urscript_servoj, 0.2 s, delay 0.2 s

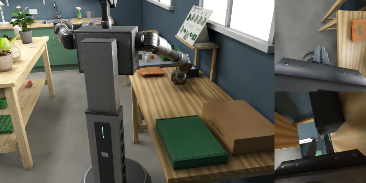R joints 53 38 -114 57 55 -37 -2, 721 -446 893, 98 -21 -1, -1 0 -100, 27. L joints 95 40 -97 113 -69 -12 -16, 553 212 1023, 32 -18 -93, 2 -98 20, 3. Torso joints 801. Base. Camera -1478 -505 1658, 89 19 -41, 20 -98 -2
servoj([0.9248, 0.6596, -1.9893, 0.9962, 0.9661, -0.6487, -0.0397]) # right
rq_move(194) # right
servoj([1.6580, 0.7024, -1.6902, 1.9705, -1.2079, -0.2146, -0.2755]) # left
rq_move(248) # left
set_torso([0.801])
set_base([0.000, 0.000, 0.0000])

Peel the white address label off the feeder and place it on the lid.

servoj([0.9408, 0.6264, -2.0108, 0.9105, 0.9229, -0.6355, 0.0377]) # right
servoj([1.6595, 0.7021, -1.6897, 1.9716, -1.2093, -0.2136, -0.2737]) # left
rq_move(240) # left
set_base([0.000, 0.000, 0.0003])
